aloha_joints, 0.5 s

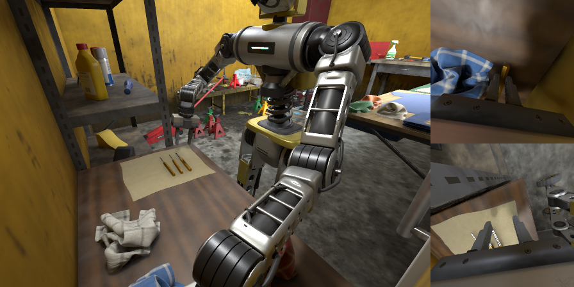R joints -1 59 -32 133 36 -83 -29, 294 -254 859, 20 0 -98, -97 15 -20, 45. L joints 38 18 10 58 11 -87 -17, 552 410 844, 19 1 -98, -1 100 1, 13. Torso joints 484. Base. Camera 590 516 1269, -46 -76 -46, -85 52 -2
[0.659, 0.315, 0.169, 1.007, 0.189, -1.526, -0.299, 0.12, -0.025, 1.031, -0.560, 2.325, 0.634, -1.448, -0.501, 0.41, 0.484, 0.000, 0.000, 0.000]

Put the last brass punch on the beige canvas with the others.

[0.486, 0.304, 0.267, 1.432, 0.249, -1.698, -0.323, 0.06, -0.026, 1.032, -0.560, 2.327, 0.634, -1.448, -0.500, 0.41, 0.484, 0.000, 0.000, 0.000]
